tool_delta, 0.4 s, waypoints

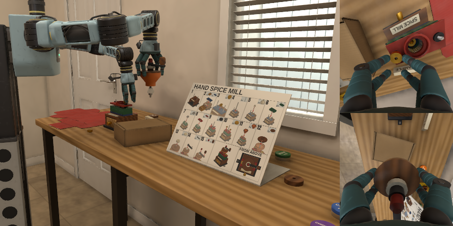R -82 104 1289, 0 100 0, 74 0 67, 76, tips 19 -45 131, 19 47 131, -19 47 131, -19 -45 131. L -198 252 1475, 8 100 3, -28 0 96, 23, tips 19 19 132, 19 -20 131, -19 -19 131, -19 19 131. Base. Camera 406, 0 21 98, 100 -1 0

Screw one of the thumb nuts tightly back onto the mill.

R500500499500500500485t499528497i507457491m507458491r504540491 L508485500509500610481t500486495i500520492m500519493r500482493 B500500500
